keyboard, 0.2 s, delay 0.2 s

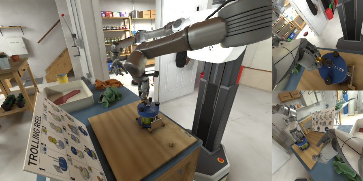R -101 286 910, 68 57 -45, -55 0 -83, 21, tips 14 25 134, 17 77 135, 7 47 80, -11 44 71. L 33 331 626, 1 100 0, -23 1 -97, 18, tips 16 -33 134, 25 -68 135, 7 -67 135, -10 -43 69. Base. Camera 498, -2 43 90, 100 4 0

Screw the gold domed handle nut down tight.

R> x1 L> a1 e20 x15 middle 0 1 0 ring 0 0 -2
